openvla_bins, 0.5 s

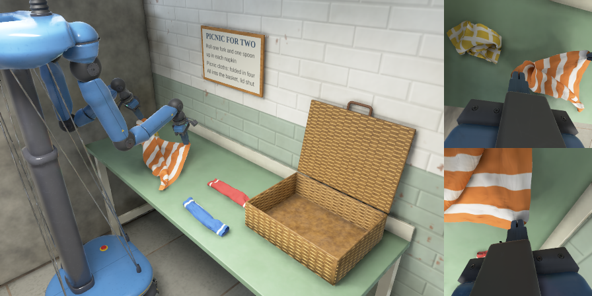R -191 -34 1838, 17 78 60, 25 -62 74, 2. L -449 -172 1900, 35 65 67, 67 33 -67, 2. Base. Camera 1772, -3 -88 -47

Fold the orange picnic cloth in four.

161 79 88 163 173 126 9 176 86 137 143 135 113 8 128 128 128
